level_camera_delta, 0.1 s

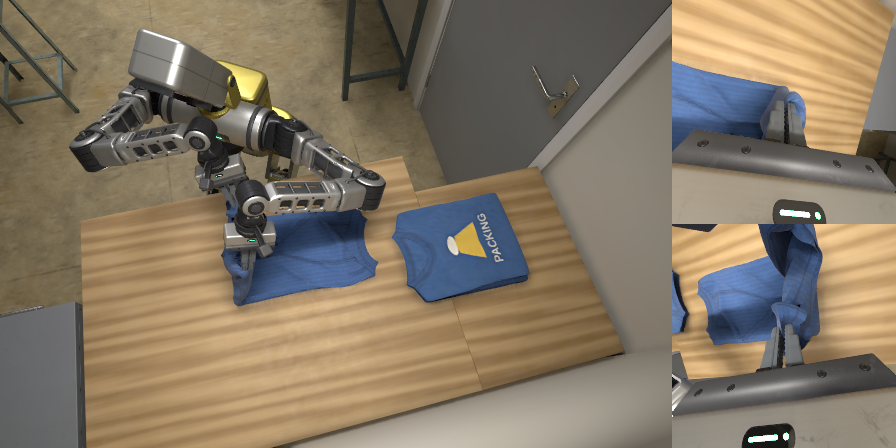R -229 1005 467, 23 90 -36, -96 14 -26, 6. L -187 1007 300, -16 89 -42, -95 -25 -18, 3. Base. Camera 1223, 2 93 38, 100 -3 0

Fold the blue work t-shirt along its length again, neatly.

R500500500500500500498 L499500500500500500501 B500500502
